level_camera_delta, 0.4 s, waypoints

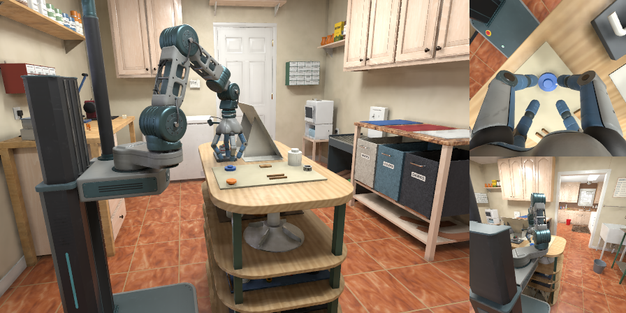R -27 284 1144, 0 100 0, 97 0 24, 56, tips 0 -38 157, 37 0 158, 0 37 158, -37 0 158. Base. Camera 356, -1 25 97, 100 2 0

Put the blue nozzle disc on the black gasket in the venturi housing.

R500506500500500500504t500499500i502500500m500502500r498500500
